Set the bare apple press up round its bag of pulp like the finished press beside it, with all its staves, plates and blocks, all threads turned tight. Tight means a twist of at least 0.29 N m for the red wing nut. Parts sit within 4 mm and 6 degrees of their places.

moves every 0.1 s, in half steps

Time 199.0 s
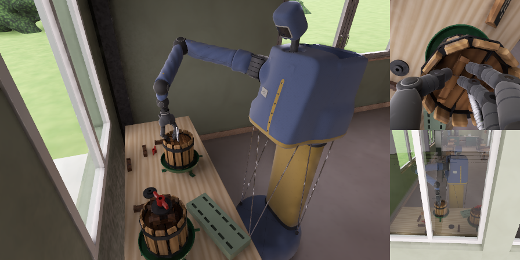C532 R451708558509600500579493561016t500484676i515529678m485515679e475581653

R502498499
hold
hold
Rt500495500i500508500m500510500
Rt500491500i500513500m500510499
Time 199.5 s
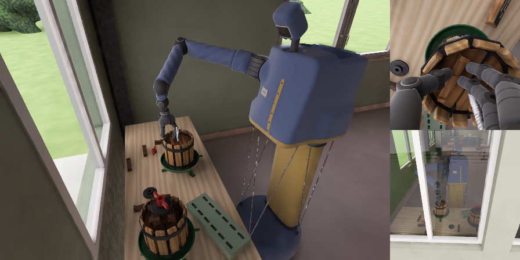C532 R451708558509600500579493561018t500483676i515531678m485516679e475581652

Rt500488500i500514500
R504498499t500494500i500504500m500508500
Rt500501500i500497500m500502500
Rt500506501i500494500m500499501
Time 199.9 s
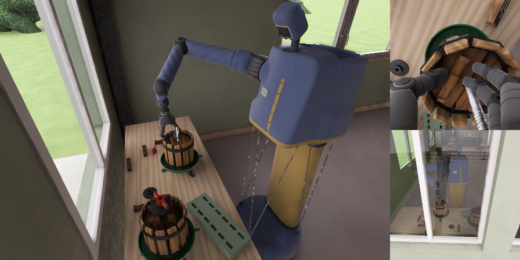C532 R451708558509600500579493561036t500475676i515540678m485526679e475581652

Rt500507501
Rm500498500
Rt500504500
Rt500501499
